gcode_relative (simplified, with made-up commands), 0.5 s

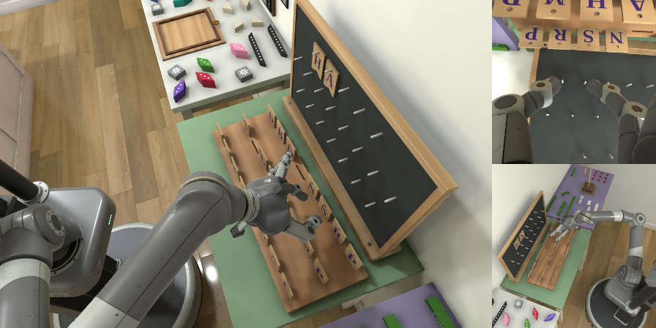R 708 36 199, 67 25 -69, -35 94 0, 38, tips 0 -31 176, 30 123 159, 0 30 178, -30 124 157. Base. Camera 630 -249 851, -7 53 -85, 100 0 -8

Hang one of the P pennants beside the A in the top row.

G91 G1 X-3.6 Y-97.8 Z-58.1 A-1.4 B3.9 C1.0 S37.9
